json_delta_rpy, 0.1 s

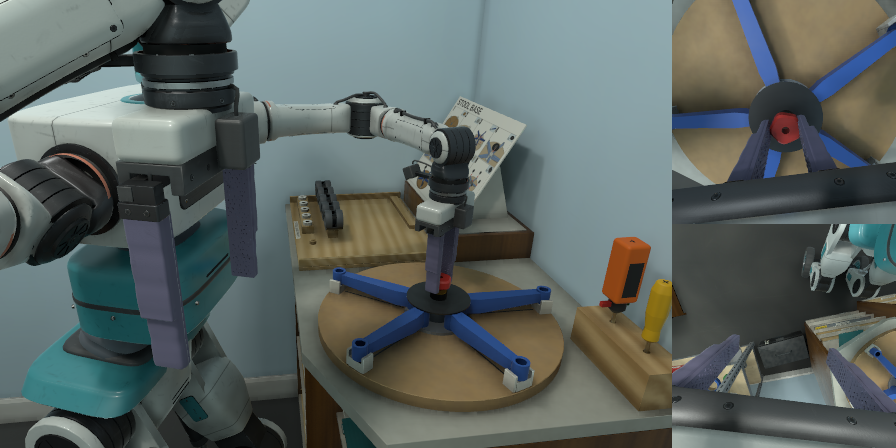R 300 -330 1123, 0 0 -100, 0 100 0, 128. L 492 184 885, 0 0 -100, 46 89 0, 39. Base. Camera 481 -667 1350, -20 90 -39, 98 22 0

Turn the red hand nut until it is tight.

{"left": {"position": {"x": -0.4, "y": 0.2, "z": -0.1}, "rotation": {"roll": 0.0, "pitch": 0.0, "yaw": -12.3}, "grip": 0.00}}
